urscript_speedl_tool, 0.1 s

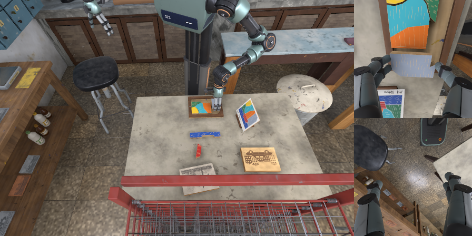R -450 542 980, 0 100 -1, 84 -1 -54, 126, tips 0 -75 146, 12 74 147, -12 74 147. L 202 903 721, 0 100 -1, 1 1 100, 91, tips 0 55 145, 12 -53 146, -12 -53 147. Base. Camera 968, -4 83 56, 100 5 0

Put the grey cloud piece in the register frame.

speedl(in_tool([-0.017, 0.014, 0.001, 0.00, 0.00, 0.00]), a=5) # right
rq_move(0) # right
set_thumb([0.000, 0.000, 0.000]) # right
set_index([0.000, 0.000, 0.000]) # right
set_middle([0.000, 0.000, 0.000]) # right
speedl(in_tool([-0.001, -0.018, 0.007, -0.03, 0.00, 0.00]), a=5) # left
rq_move(101) # left
set_thumb([0.000, 0.000, 0.000]) # left
set_index([0.000, 0.000, 0.000]) # left
set_middle([0.000, 0.000, 0.000]) # left
set_base([-0.002, -0.010, 0.01])
